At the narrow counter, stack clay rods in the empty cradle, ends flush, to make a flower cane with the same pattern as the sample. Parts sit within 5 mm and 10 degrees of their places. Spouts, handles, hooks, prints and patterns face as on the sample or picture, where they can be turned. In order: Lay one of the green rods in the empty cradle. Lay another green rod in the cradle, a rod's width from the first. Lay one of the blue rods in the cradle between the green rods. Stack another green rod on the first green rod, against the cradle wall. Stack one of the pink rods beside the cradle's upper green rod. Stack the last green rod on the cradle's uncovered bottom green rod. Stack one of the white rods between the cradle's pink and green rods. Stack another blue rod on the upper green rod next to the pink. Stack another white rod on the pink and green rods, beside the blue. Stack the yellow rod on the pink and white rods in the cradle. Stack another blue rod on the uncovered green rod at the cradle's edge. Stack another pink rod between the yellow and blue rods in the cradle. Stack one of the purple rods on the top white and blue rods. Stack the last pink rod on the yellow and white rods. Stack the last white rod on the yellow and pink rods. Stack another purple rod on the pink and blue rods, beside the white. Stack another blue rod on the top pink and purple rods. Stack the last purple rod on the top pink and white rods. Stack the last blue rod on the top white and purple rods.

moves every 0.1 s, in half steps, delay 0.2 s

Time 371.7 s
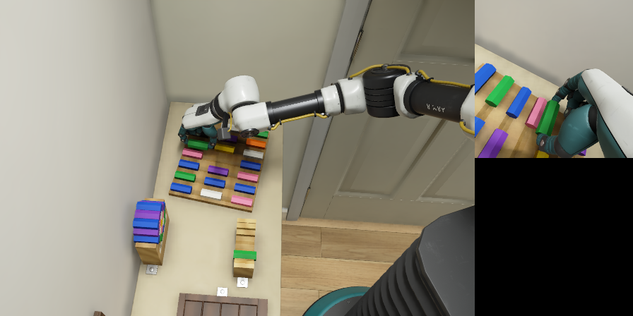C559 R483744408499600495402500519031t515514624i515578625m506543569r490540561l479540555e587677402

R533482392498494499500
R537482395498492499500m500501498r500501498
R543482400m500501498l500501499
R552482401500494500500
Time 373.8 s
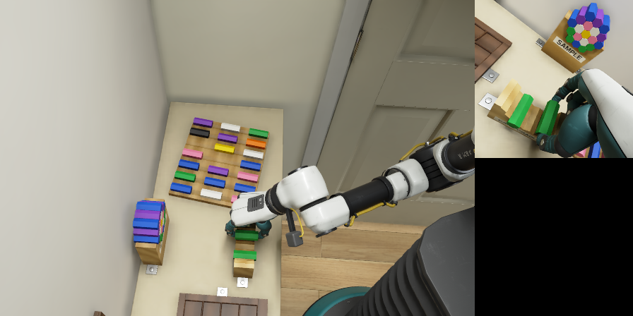C559 R513743348500600495400500505032t515515625i515578625m506544565r490542557l478541552e614703370

R500510497t500502500i500498500
Rt500499500i500501500
Rt500497500i500503500
Rt500495500i500505500
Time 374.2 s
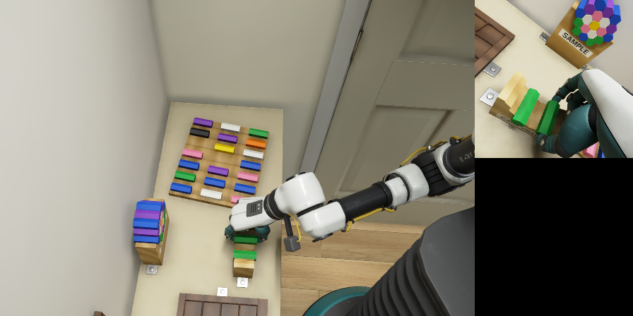C559 R513748348500600495400500506032t515514624i515579625m506544565r490542557l478541552e615703369

Rt500494500i500506500m500499504r500499504l500500502
Rt500496500i500504500m500500506l501498505
Rm500499507
Rm500500506r500500502l500499502
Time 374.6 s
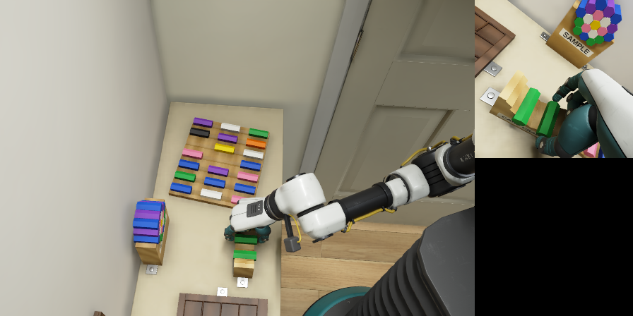C559 R513748348500600495400500506039t515510625i515584625m506544565r490542558l478541552e615703369

R500486497r500500502l500500502
R500470500l500500502
R498450503502502501500r500500502
R493438512r500500502l500500502
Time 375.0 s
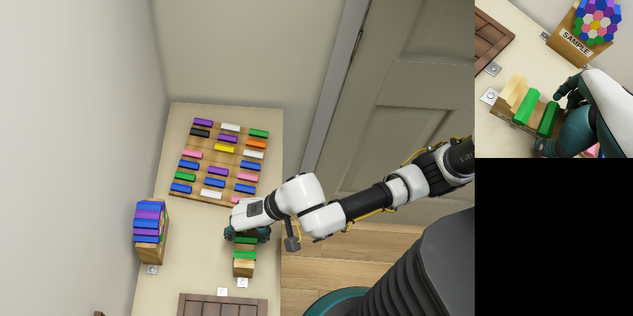C559 R513747348500600495400500506042t515508624i515585625m506543573r490541562l478540556e615703369

R480450540500506500500r500500502
R466478572498508499500r500500502
R456504592500510500500l501499501
R452518597500510500500
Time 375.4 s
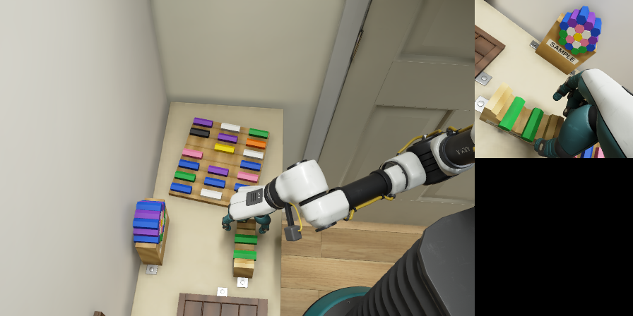C559 R510737354499600495400500508042t515508624i515585625m506544574r490541565l478540559e609696384

R454524595500510500500
R456524592500510500500
R459524584502510501500
R464522575502508501500
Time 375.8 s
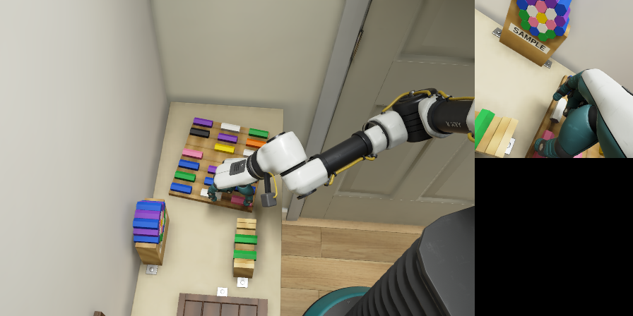C559 R502740371500600495401500514042t515508624i515585625m506544574r490541566l479539560e603687396

R472520557502506501500
R481516536500504500500
R491510516
R499502502
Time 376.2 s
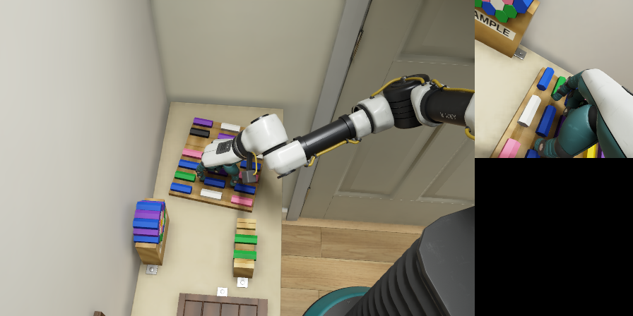C559 R495745387499600495402500520042t515508624i515585625m506544574r490541566l479539560e598683400

R501500498502502501500
hold
hold
R501496498
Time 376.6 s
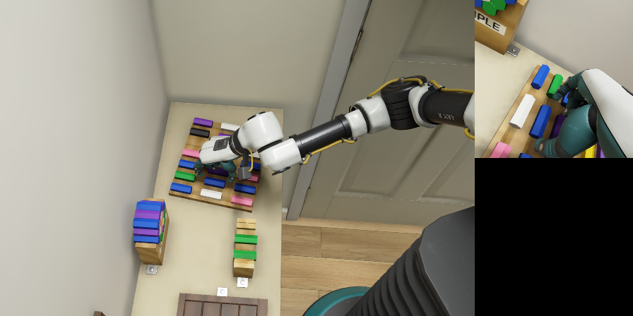C559 R493747389499600495402500521042t515508624i515585625m506544574r490541566l479539560e597684399

R501506498
R501522498
R500532497t500504500i500495500
R500528497
